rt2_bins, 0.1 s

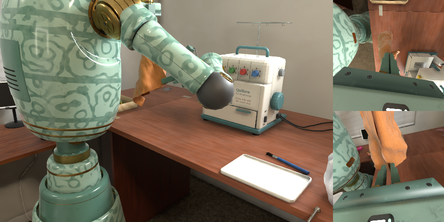R 367 -97 201, -15 92 -36, 99 16 0, 13. L 354 6 370, 0 0 -100, 99 -16 0, 2. Base. Camera -355 -870 416, 65 69 -31, 73 -68 0

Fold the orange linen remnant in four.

0 128 128 128 128 128 128 233 128 128 128 128 128 128 246 128 128 128
